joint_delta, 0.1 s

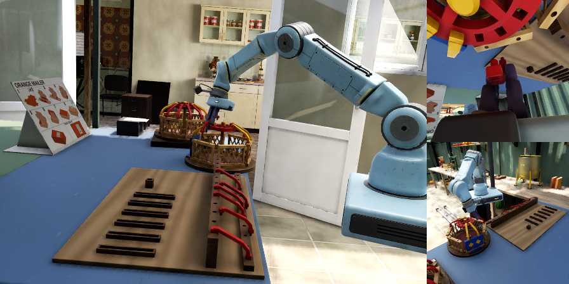R joints 14 54 -18 65 17 80 49, 691 -181 178, 15 34 -93, -91 41 0, 9. Torso joints 573. Base. Camera 188 1093 393, 35 -91 -21, -93 -37 7

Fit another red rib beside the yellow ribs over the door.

R498509478492539472572491 B500500500
